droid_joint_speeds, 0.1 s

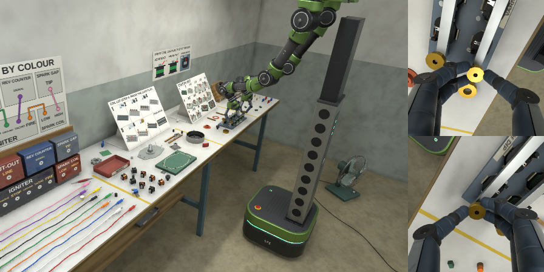R joints -20 20 48 -17 -104 -24, 478 -111 63, 2 0 -100, 70 72 1, 16, tips 0 -18 145, 12 15 146, -12 16 147. L joints -10 18 52 17 -106 25, 471 122 64, 1 0 -100, -96 -27 -1, 17, tips 0 18 145, 12 -16 146, -12 -15 146. Torso joints 844. Base. Camera -368 1946 914, 45 -78 -45, -84 -53 9

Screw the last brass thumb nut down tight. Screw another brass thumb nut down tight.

[0.31, -0.10, 0.17, 1.26, 0.05, 1.82, 0.99, 0.000, 0.000, 0.000, 0.000, 0.000, 0.000, 0.000, 0.000, 0.000, -0.32, -0.03, 0.06, -1.27, 0.02, -1.87, 0.98, 0.000, 0.000, 0.000, 0.000, 0.000, 0.000, 0.000, 0.000, 0.000, 0.000, 0.000, 0.000, 0.00]
